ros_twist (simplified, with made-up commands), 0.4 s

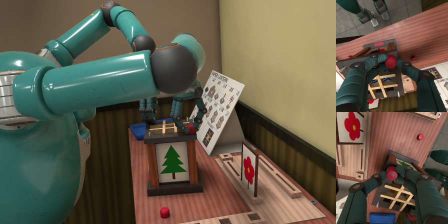R 448 -78 206, -1 1 -100, -98 -18 0, 16, tips 0 -19 145, 12 15 146, -12 13 146. L 363 69 206, 0 0 -100, 48 88 0, 16, tips 0 17 145, 12 -18 147, -12 -16 146. Base. Camera 193 -922 506, 22 94 -27, 97 -25 -9

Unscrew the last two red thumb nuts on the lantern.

right_twist: {linear: {x: 0.001, y: 0.001, z: 0.001}, angular: {x: 0.00, y: 0.00, z: 0.05}}
right_gripper: {position: 0.029}
right_thumb: {thumb_x: 0.000, thumb_y: -0.020, thumb_z: -0.001}
right_index: {index_x: 0.000, index_y: 0.021, index_z: 0.001}
right_middle: {middle_x: 0.000, middle_y: 0.025, middle_z: 0.001}
left_twist: {linear: {x: 0.000, y: 0.000, z: 0.003}, angular: {x: -0.01, y: 0.00, z: 0.06}}
left_gripper: {position: 0.029}
left_thumb: {thumb_x: 0.000, thumb_y: 0.020, thumb_z: 0.001}
left_index: {index_x: 0.000, index_y: -0.018, index_z: 0.001}
left_middle: {middle_x: 0.000, middle_y: -0.018, middle_z: 0.001}
cmd_vel: {linear: {x: 0.000, y: 0.000}, angular: {z: 0.000}}
